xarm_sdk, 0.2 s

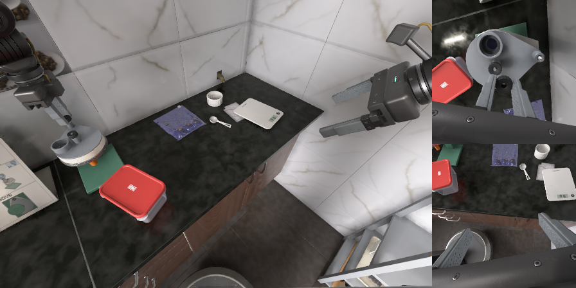R 428 -260 368, 41 49 -77, 83 -55 9, 110. L 548 450 264, 1 -1 -100, 97 23 1, 26. Base. Camera 128 -1 612, 66 -1 -75, -1 -100 0
right.set_servo_cartesian([427.8, -260.3, 368.4, 173.1, -39.3, 61.0])
right.set_gripper_position(850)
left.set_servo_cartesian([548.1, 449.7, 263.9, 179.6, 0.6, 103.4])
left.set_gripper_position(203)
base.move(0.0, 0.0, 0.0)

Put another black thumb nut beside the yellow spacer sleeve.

right.set_servo_cartesian([427.9, -260.7, 368.3, 173.1, -39.3, 61.0])
left.set_servo_cartesian([562.4, 458.5, 263.7, 179.6, 0.6, 109.4])
left.set_gripper_position(0)
